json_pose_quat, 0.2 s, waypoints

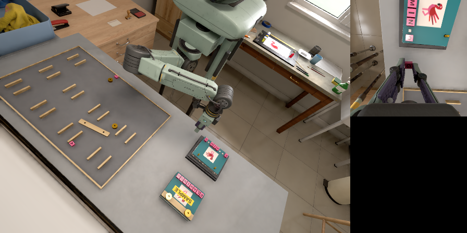R 474 281 878, -1 -2 -100, 100 4 -1, 18. Base. Camera 990 278 1554, -58 -14 -80, -56 79 26
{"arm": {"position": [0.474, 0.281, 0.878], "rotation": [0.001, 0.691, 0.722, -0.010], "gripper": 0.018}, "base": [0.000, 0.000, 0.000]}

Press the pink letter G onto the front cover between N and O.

{"arm": {"position": [0.474, 0.336, 0.877], "rotation": [0.000, 0.711, 0.703, -0.005], "gripper": 0.000}}
